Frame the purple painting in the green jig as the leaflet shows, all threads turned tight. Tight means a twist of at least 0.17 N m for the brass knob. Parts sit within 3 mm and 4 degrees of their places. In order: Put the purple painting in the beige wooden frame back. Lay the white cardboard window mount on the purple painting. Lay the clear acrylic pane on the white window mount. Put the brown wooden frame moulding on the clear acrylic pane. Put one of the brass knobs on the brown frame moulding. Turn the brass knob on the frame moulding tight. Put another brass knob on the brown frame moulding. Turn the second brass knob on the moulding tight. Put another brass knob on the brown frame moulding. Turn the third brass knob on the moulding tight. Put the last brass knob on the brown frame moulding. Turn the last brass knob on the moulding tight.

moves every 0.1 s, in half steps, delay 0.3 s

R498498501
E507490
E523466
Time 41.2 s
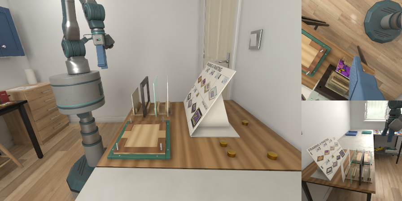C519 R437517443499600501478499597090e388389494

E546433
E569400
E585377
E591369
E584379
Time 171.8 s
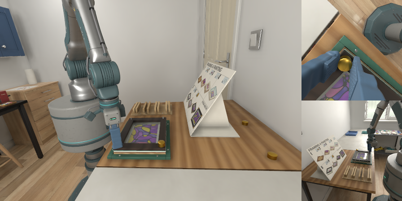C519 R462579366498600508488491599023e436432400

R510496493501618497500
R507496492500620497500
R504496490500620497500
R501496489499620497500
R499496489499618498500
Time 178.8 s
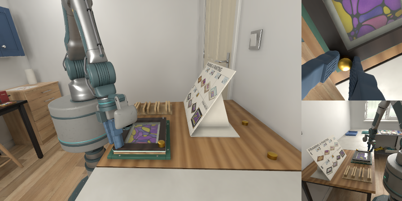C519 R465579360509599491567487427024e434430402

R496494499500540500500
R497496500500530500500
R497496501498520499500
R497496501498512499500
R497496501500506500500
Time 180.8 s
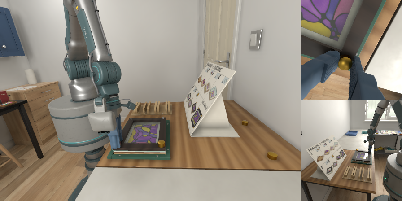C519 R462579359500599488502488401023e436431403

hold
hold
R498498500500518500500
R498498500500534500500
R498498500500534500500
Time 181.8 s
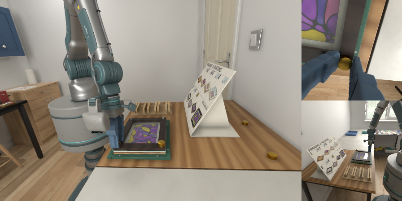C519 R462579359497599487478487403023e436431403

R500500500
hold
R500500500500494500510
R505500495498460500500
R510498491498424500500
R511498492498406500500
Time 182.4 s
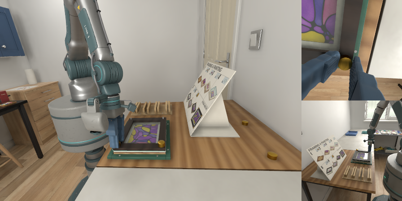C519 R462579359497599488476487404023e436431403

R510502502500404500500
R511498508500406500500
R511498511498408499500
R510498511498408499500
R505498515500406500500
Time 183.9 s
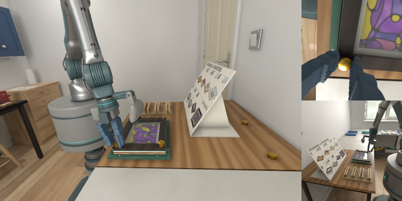C519 R466579361513599497596487476024e433431401

R498496500500516500500
R498496500500528500500
R498496501500528500500
R498496501499522498500
R498496501499516498500
R498496501500510500500
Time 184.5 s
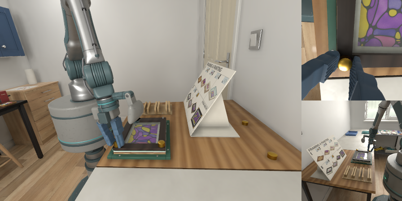C519 R466579361511599495592488463024e433431401

hold
hold
R498498501500502500500
hold
R498498501500504500500
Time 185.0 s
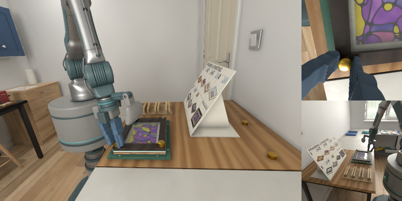C519 R466579361511599494589487456023e433431401

R498496501500510500500
R496496502500518500500
R496496500500518500500
R497496499500514500500
R498496501500510500500
R498496501499508498500
hold
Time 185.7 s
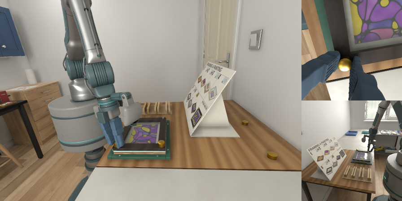C519 R465579361510599493584487447023e434431401

hold
R498496501500502500510
R498496501500502500509
hold
hold
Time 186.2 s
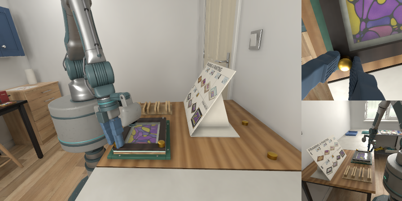C519 R465579360511599492582487444023e434430402

hold
R498496504
R499490503500500500503
R500478500
R502466499500500500505
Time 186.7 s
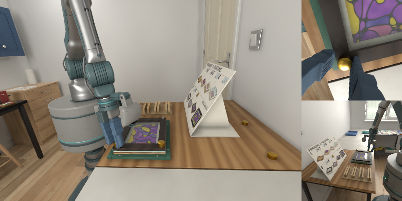C519 R465579360511599492581487443032e433430402

R500458500
R500456500
R498464501
R498474501
R499486503
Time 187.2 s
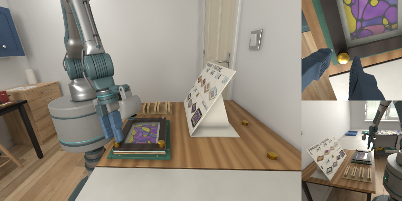C519 R466571360510599492581487443037e430426407

hold
hold
hold
B499502499
B496506497
B491513493
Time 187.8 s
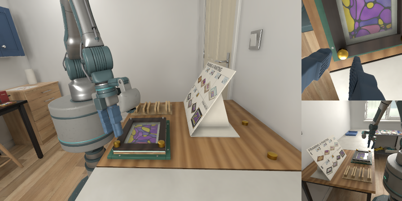C519 R466568360510599493581487443037e429425409

B485521489
B481528485
B476534482
B472540479
B469546477
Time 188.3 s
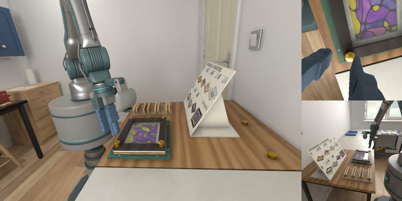C519 R460568365510599493580487441037e423425417

B466551474
B463554472
B461557470
B460560469
B460561468
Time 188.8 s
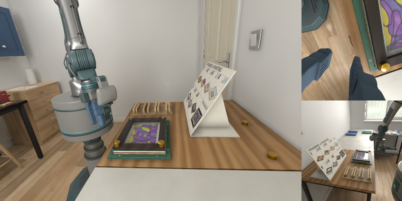C519 R440568385509599492575487435037e406425440

B460561468
B460560469
B460559470
B462556471
B464553473
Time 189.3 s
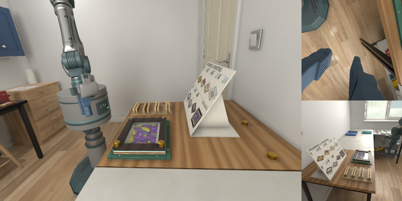C519 R416568413509599491567487427037e388425472

B467548475
B471543477
B475538480
B478532484
B483525487
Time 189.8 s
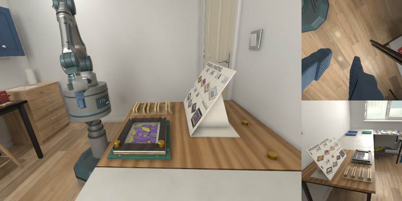C519 R397568441508599490559487421037e376425501

B488517491
B493510495
B498504498
B502504496
B505507493
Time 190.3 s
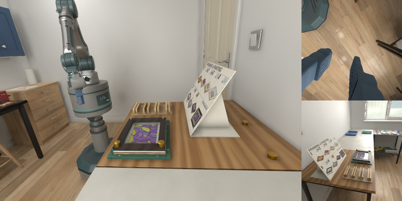C519 R389568456507599489555487418037e371425515

R499496504 B509512488
B512517484
B515522479
B518526475
B522530470
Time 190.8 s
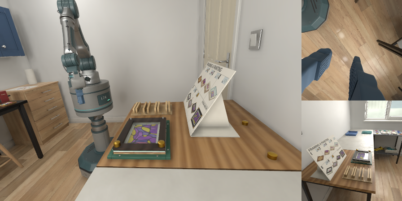C519 R389568457507599489553487416037e375425517

B525534466
B527538463
B530542460
B533546456
B535549453
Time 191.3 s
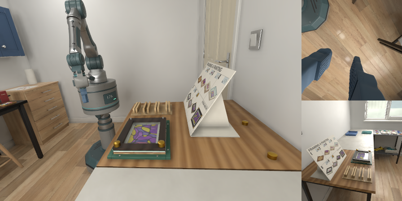C519 R394568462506599489544487411037e387425524

B537551450
B539553447
B541555445
B543558443
B544560442
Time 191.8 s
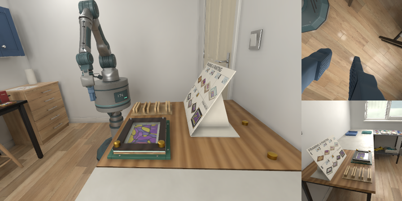C519 R404568469504599488529487405037e407425531

B545561440
B546561440
B547561439
B547562439
B546562438
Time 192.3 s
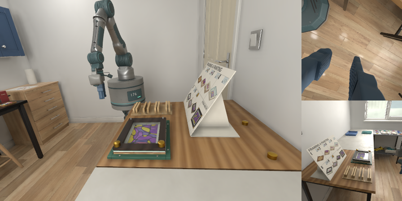C519 R417568476501599487508487401037e434425536

B546562439
B546561440
B545560441
B543558442
B542557444
